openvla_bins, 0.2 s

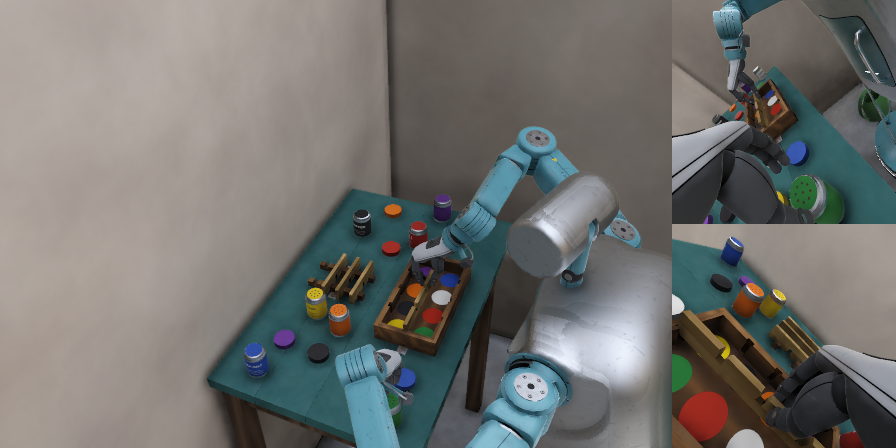R 225 139 1540, 8 78 62, -93 -16 33, 4, tips 15 37 125, 21 57 125, 4 56 125. L 105 338 1263, 8 78 62, -34 61 -72, 56, tips 15 -11 124, 21 -83 126, 4 -83 125. Base. Camera 2004, -8 -78 -62

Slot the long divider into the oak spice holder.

128 128 128 128 128 128 0 128 128 128 128 128 128 128 128 128 128 128 128 128 128 128 151 128 128 128 128 128 128 128 128 128 128 128 128
